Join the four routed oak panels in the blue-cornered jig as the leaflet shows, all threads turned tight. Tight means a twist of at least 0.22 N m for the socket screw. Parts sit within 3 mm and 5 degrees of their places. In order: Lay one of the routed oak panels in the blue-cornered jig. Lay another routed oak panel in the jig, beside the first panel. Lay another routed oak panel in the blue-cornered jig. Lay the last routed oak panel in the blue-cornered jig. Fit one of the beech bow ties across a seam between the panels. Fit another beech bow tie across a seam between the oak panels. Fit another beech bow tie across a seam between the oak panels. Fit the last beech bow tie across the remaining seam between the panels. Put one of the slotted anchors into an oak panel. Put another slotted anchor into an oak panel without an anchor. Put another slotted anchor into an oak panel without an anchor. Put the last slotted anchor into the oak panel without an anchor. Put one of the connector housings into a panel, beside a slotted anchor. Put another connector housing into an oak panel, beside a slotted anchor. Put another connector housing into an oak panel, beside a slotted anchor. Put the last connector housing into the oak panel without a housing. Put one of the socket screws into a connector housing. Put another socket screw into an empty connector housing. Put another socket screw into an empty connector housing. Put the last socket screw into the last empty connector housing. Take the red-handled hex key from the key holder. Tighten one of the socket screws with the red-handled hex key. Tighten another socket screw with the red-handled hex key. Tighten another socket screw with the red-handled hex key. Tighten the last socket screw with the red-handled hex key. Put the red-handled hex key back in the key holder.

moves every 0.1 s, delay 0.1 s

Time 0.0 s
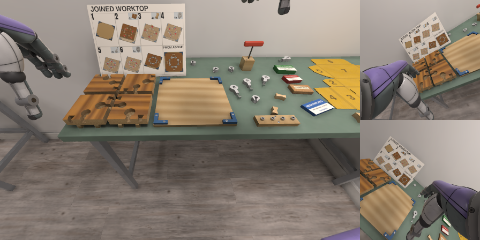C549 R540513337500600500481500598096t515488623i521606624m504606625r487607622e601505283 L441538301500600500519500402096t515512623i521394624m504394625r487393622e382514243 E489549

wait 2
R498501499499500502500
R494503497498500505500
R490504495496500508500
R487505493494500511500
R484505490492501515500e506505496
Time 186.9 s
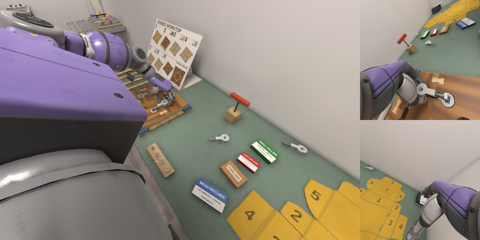C549 R603528177500600500589500545096t515488623i521606624m504606625r487607622e537510115 L481613376499600499401499516028t515476624i524432625m506433625r490457555e422531330 E553549

L500502500
L500501500
hold
hold
hold
L500497500
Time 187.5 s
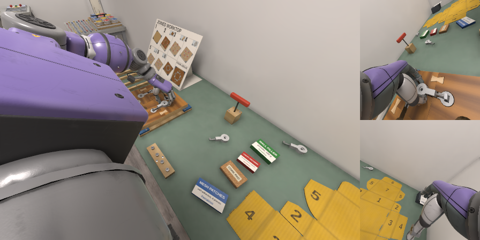C549 R603528178500600500589500545096t515488623i521606624m504606625r487607622e537510115 L481614376499600499401499516028t515476624i524432625m506433625r490457555e422531331 E553549

L500493500
L500492500
L500493500
L500495500
hold
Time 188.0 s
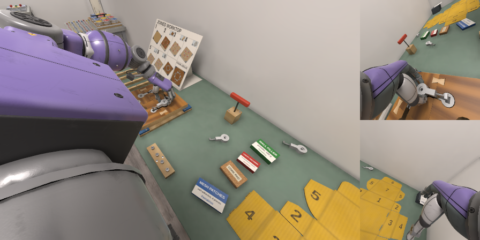C549 R603528177500600500589500545096t515488623i521606624m504606625r487607622e537510115 L481611376499600499401499516028t515476624i524432625m506433625r490457555e421530330 E553549

hold
hold
hold
L500502501499502500500
L500504501498503500500
L500505501
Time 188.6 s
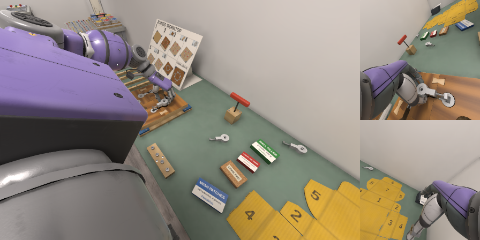C549 R603528177500600500589500545096t515488623i521606624m504606625r487607622e537510115 L481611376499600498402500518028t515476624i524432625m506433625r490457555e422531330 E553549

L500506500
L500505499
L500504500
L500503500
hold
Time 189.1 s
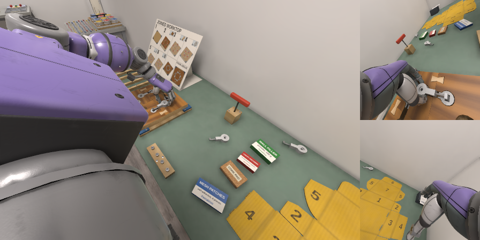C549 R603528177500600500589500545096t515488623i521606624m504606625r487607622e537510115 L481614376499600497402500519028t515476624i524432625m506433625r490457555e423532331 E553549

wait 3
L500499500t501494499i500503499m500503499
Lt500499500i500501500m500501500
Lt500501500i500499500m500499500
Lt500501500i500498500m500498500
Lt500502500i500497500m500497500
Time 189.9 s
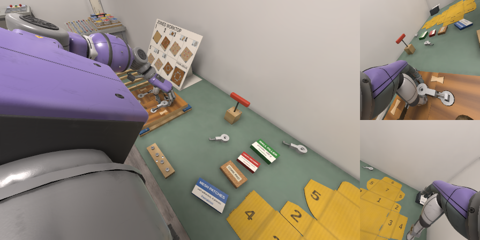C549 R603528177500600500589500545096t515488623i521606624m504606625r487607622e537510115 L481614376499600497402500519031t515478625i524431625m506432626r490457555e423532331 E553549

L500499500t500502500i500497500m500497500
Lt500505500i500494500m500493500r500501504
L500498500t500503500r500501505
L500495500r500501505
L500491500r500501506
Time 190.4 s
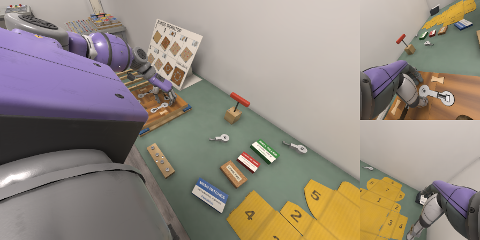C549 R603528177500600500589500545096t515488623i521606624m504606625r487607622e537510115 L481613376499600497402500519042t515482625i524425625m506425626r490458559e423532331 E553549

L500490500r500501505
L500491500r500501504
hold
L500498500
hold
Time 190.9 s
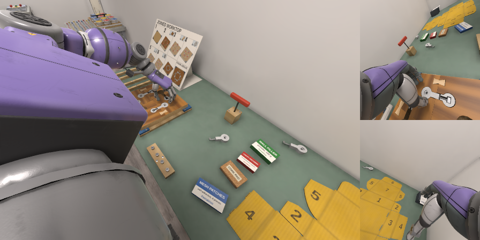C549 R603528177500600500589500545096t515488623i521606624m504606625r487607622e537510115 L481609376499600497402500519043t515482625i524424625m506424626r490460566e422530330 E553549

hold
L501493500t500497500i500503500m501503500
L503486498t500494500i500505500m501506500
L513486489501500500500i500505500
L525490480503500500500t500495500i500505500m500506500
L537495471505500500500t500499500i500501500m500501500
